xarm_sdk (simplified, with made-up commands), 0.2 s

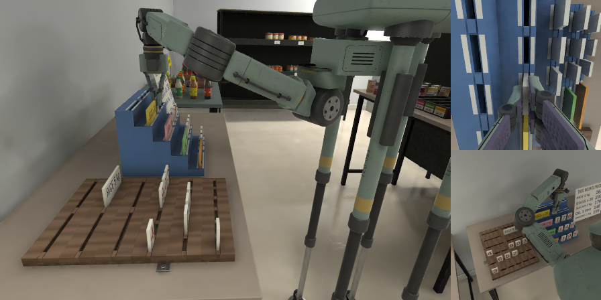R 712 -180 180, 0 0 -100, -100 0 0, 5. Base. Camera 540 790 400, -6 -92 -38, -100 6 3
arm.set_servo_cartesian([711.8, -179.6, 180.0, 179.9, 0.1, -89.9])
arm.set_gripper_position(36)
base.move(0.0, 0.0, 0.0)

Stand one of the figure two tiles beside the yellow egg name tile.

arm.set_servo_cartesian([711.8, -179.6, 180.1, 180.0, 0.1, -89.9])
arm.set_gripper_position(164)
